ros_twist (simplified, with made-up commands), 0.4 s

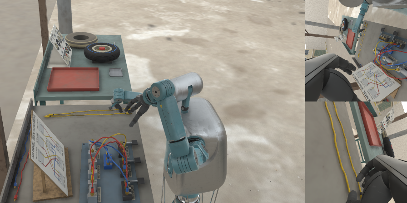R 369 -592 900, -35 -16 -92, 42 -91 0, 13, tips 17 27 107, 17 67 108, 7 43 74. L 387 277 1392, 58 5 -81, 0 100 6, 96, tips 15 12 123, 21 -106 124, 4 -106 125. Base. Camera 524 1482 2153, -16 -86 -49, -99 14 7

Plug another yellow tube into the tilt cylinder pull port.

right_twist: {linear: {x: -0.103, y: -0.071, z: -0.049}, angular: {x: -0.13, y: 0.35, z: -0.24}}
right_gripper: {position: 0.014}
right_thumb: {thumb_x: 0.000, thumb_y: 0.000, thumb_z: 0.000}
right_index: {index_x: 0.000, index_y: 0.000, index_z: 0.000}
right_middle: {middle_x: 0.000, middle_y: 0.000, middle_z: 0.000}
left_twist: {linear: {x: 0.000, y: 0.000, z: 0.000}, angular: {x: 0.00, y: 0.00, z: 0.00}}
left_gripper: {position: 0.096}
left_thumb: {thumb_x: 0.000, thumb_y: 0.000, thumb_z: 0.000}
left_index: {index_x: 0.000, index_y: 0.000, index_z: 0.000}
left_middle: {middle_x: 0.000, middle_y: 0.000, middle_z: 0.000}
cmd_vel: {linear: {x: 0.000, y: 0.000}, angular: {z: 0.000}}
